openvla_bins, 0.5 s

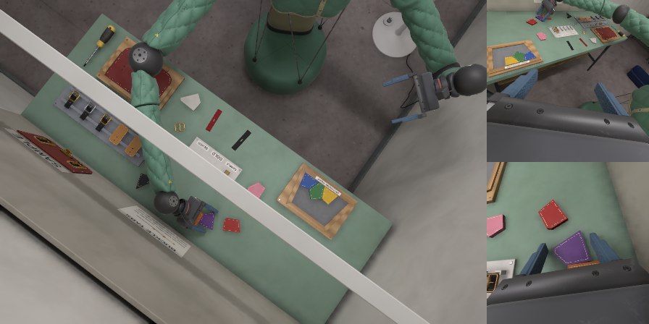R -136 230 1222, 64 43 64, -51 86 -7, 81. L 470 -189 985, -83 20 52, -24 -97 0, 110. Base. Camera 1259, 1 -8 -100

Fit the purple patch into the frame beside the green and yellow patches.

128 128 130 128 128 128 167 128 128 128 128 128 128 255 128 128 128
